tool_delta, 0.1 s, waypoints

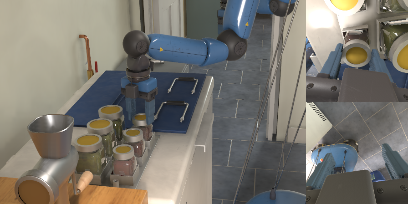R 320 592 2131, 0 100 0, 62 0 79, 94. L -63 583 1243, 0 100 0, -85 0 53, 53. Base. Camera 677, -2 40 92, 100 5 0

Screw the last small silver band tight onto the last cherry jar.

R501500499 L501500500500500549488 B500500500
